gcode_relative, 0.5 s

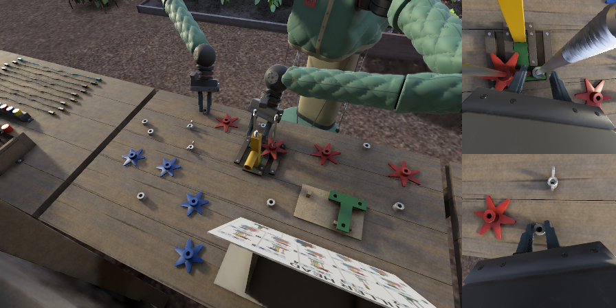R 743 -107 23, 45 34 -83, 60 -80 0, 23. L 729 165 49, 56 6 -83, 11 -99 0, 46. Camera 1178 544 698, -40 -47 -79, -71 70 -6

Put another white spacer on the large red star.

T1 G91 G1 X0.2 Y1.5 Z9.3 A-0.2 B-0.3 C0.0 S0.0
T2 G91 G1 X-36.0 Y-4.0 Z71.6
